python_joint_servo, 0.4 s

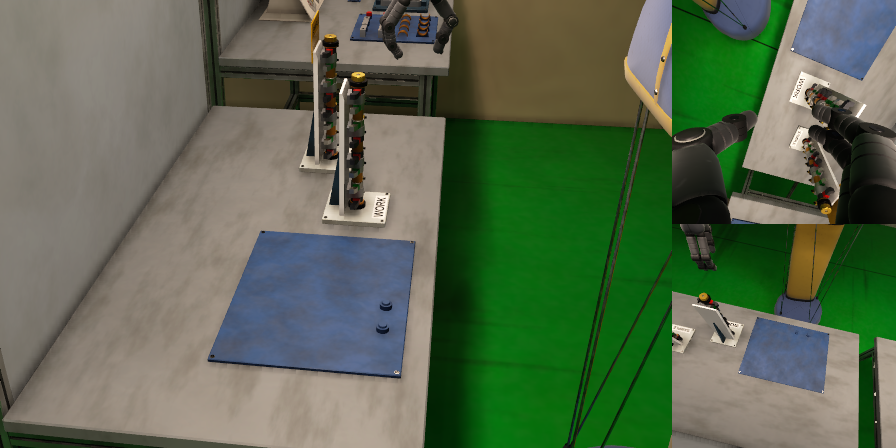R joints 111 78 -115 131 -84 0 132, 511 -478 411, 0 0 -100, 99 17 0, 70, tips 0 -47 175, 15 46 177, -15 45 177. Torso joints 904. Base. Camera 666 1321 1022, 1 -86 -51, -100 -1 0
arm.servo_j([1.936, 1.360, -2.011, 2.278, -1.466, -0.004, 2.305])
arm.gripper.move(0.070)
arm.move_thumb(0.000, -0.047, 0.175)
arm.move_index(0.015, 0.046, 0.177)
arm.move_middle(-0.015, 0.045, 0.177)
torso.move(0.904)
base.move(0.000, 0.000, 0.000)

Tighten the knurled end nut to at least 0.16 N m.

finish()
